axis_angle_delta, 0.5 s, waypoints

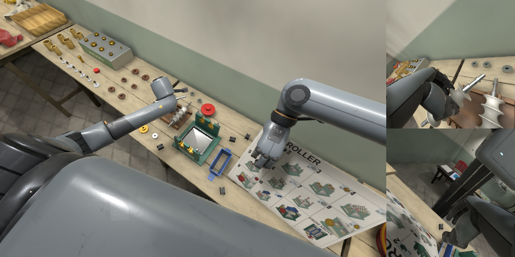R 363 -122 1048, 0 0 -100, -99 14 0, 27, tips 17 25 123, 25 68 125, 6 69 124, -13 40 67. L 561 344 911, 0 1 -100, -79 -61 -1, 31, tips 17 -23 123, 26 -71 125, 6 -70 125, -14 -43 57. Base. Head 22 60. Camera 112 25 1547, 46 18 -87, 37 -93 0

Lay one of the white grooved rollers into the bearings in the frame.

right position: 0.0 0.0 0.0; gripper: 2.7; thumb: 0.0 0.0 0.0; index: 0.0 -0.1 0.0; middle: 0.0 0.0 0.0; ring: 0.0 0.0 0.0
left position: -2.9 -4.0 3.0; rotation: 0.00 0.02 -1.00 33.2; gripper: 1.7; thumb: 0.4 -3.1 -1.0; index: -0.1 1.6 -0.4; middle: 0.0 1.5 -0.5; ring: 0.0 0.0 0.0
base: 0.0 0.0 0.0
